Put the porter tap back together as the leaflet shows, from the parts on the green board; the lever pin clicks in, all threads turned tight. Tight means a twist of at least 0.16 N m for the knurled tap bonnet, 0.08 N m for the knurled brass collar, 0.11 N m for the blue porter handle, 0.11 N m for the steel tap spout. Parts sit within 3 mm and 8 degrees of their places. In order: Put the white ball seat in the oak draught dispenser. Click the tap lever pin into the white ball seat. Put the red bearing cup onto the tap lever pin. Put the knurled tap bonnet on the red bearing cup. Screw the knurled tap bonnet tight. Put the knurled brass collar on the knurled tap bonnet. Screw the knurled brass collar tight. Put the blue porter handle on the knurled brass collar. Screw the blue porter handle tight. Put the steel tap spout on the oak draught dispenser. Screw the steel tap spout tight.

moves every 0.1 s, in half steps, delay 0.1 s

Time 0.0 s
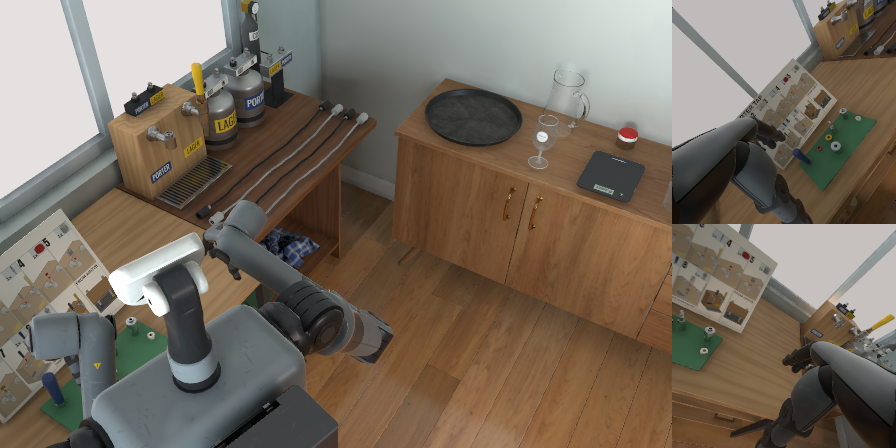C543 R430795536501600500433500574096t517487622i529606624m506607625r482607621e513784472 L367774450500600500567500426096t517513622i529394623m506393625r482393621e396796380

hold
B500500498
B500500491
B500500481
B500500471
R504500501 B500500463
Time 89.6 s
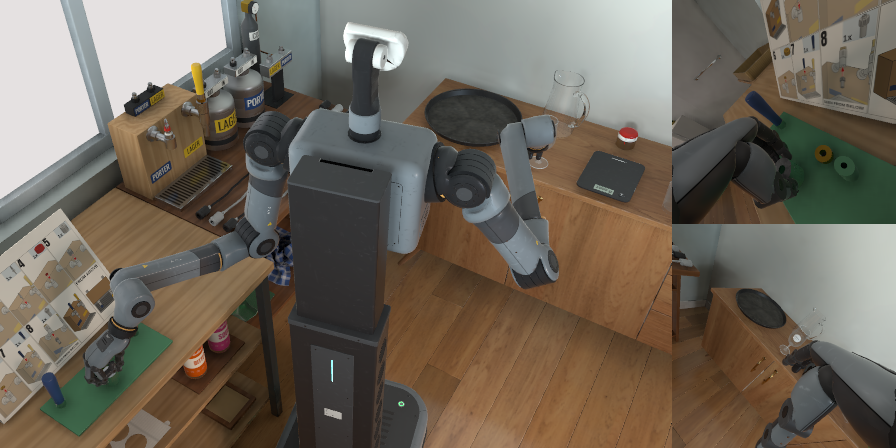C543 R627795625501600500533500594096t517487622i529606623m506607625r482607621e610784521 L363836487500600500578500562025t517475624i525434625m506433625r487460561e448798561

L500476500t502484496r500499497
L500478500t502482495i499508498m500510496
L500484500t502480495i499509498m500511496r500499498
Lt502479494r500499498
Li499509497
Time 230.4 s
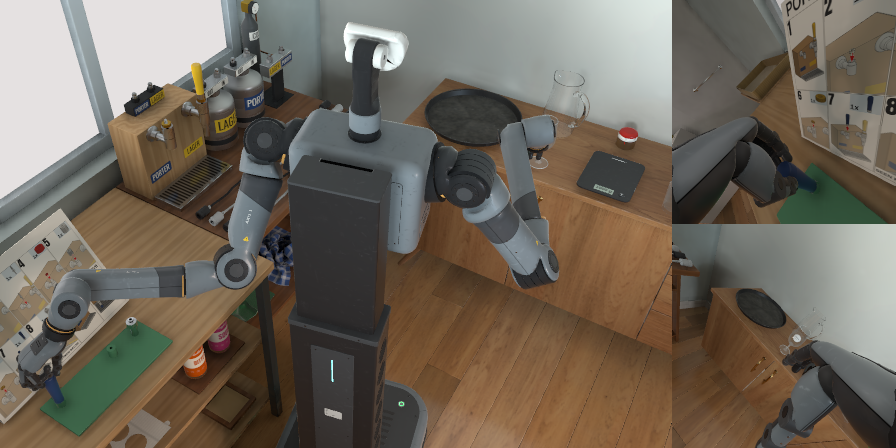C543 R628795625501600500533500594096t517487622i529606623m506607625r482607621e610784521 L337817472500600500580500560019t517472623i525437625m506436625r487460562e440780518

L501472498t502480494i499510497m500511496r500500497
L500474500t502478493i499511496m500512495
L499482502t503475492i499512496m500513495r500499498
Lt503474491i499513496m500514494
Lr500499499
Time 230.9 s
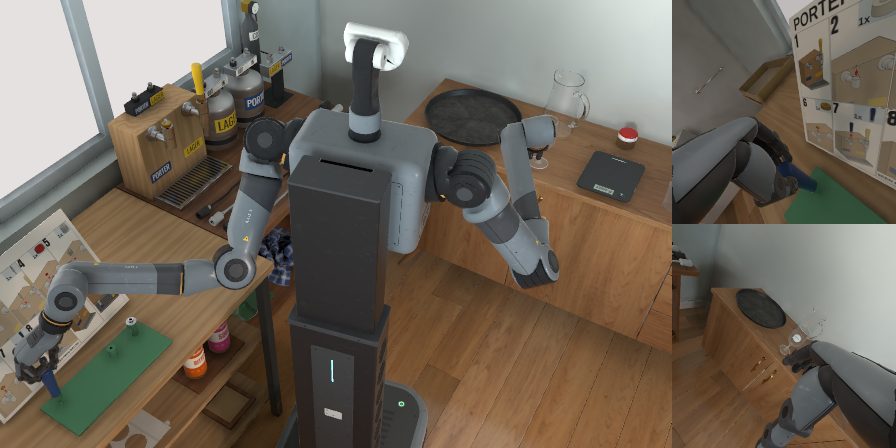C543 R628795625501600500533500594096t517487622i529606623m506607625r482607621e610784521 L337811472500600500580500560019t517472623i525437624m506436625r487459558e440779517

Lr500499499
hold
hold
L500494513500498500500
L499488532500494500500
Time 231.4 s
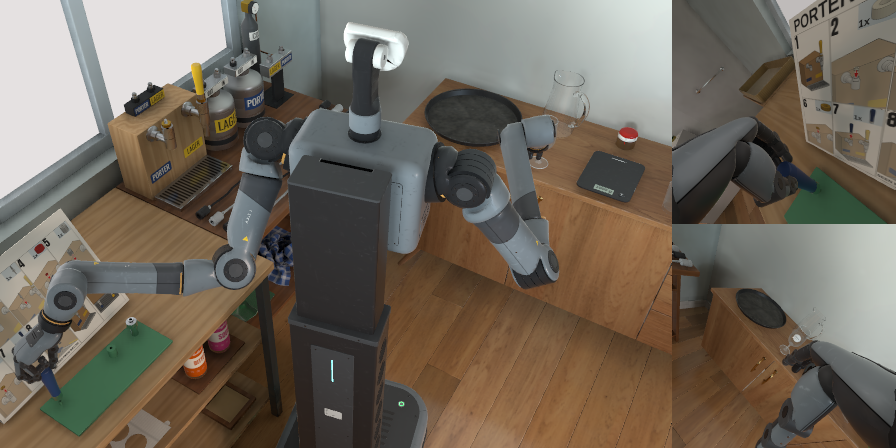C543 R628795625501600500533500594096t517487622i529606623m506607625r482607621e610784521 L337810472500600500580500560019t517472623i525437625m506436625r487458557e440779517

L501482560500492500500
L507476586500488500500e504528536
L519472605499486497500
L530472615499486497500
L540474617500488500500
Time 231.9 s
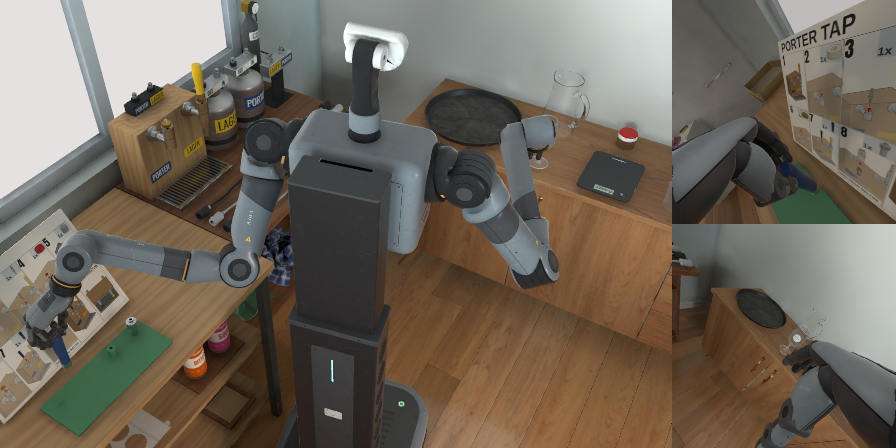C543 R627795625501600500533500594096t517487622i529606623m506607625r482607621e610784521 L340804493500600499573501568019t517472623i525437625m506436625r487458557e442785524

L550476614500488500500
L555478612501488498500
L559480613501490498500e521530565
L559480611501490498500e518530579
L557478611501490496500e514526588
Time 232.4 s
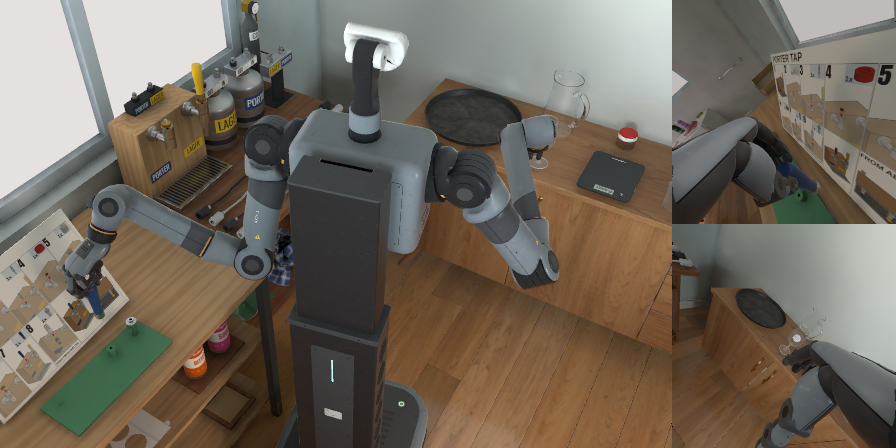C543 R628795625501600500533500594096t517487622i529606623m506607625r482607621e610784521 L354798524499600499566501575019t517472623i525437625m506436625r487458557e449794539

L552476608501490496500e505522613
L545474604501492498500e504514636
L537472597499492497500e501502637
L528472591499492497500e501490630
L524468596501490498500e504476636
